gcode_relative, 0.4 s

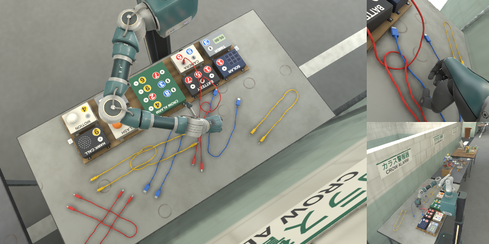R 516 -73 9, 0 -1 -100, 20 98 -1, 12, tips 17 28 106, 18 66 108, 6 44 74, -10 40 66, -21 39 60. Base. Camera 668 -336 1187, -20 13 -97, 56 83 0

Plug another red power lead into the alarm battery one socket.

G91 G1 X1.1 Y0.6 Z-8.3 A0.0 B0.0 C0.0 S12.5
